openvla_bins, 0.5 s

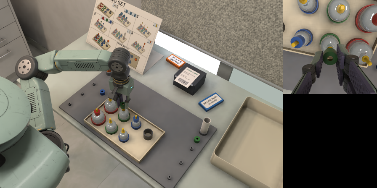R -77 39 1154, 0 64 77, -90 -33 27, 23. Base. Camera 1044, 0 -64 -77

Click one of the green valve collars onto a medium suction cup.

128 139 143 128 128 128 28 128 128 128
